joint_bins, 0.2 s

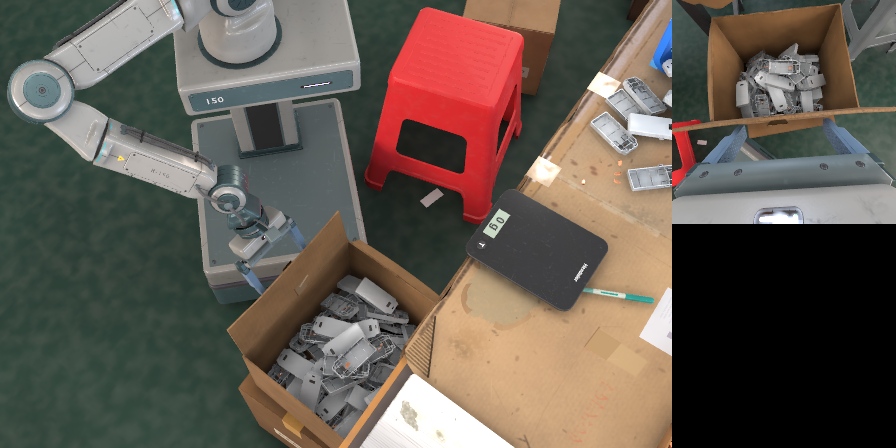R joints 62 85 50 130 -139 37 -129, 458 8 679, 35 29 -89, 65 -76 1, 110. Torso joints 522. Camera 1111 80 2102, -46 3 -89, 15 99 -5

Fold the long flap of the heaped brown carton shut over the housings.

111 133 133 113 133 128 131 255 128
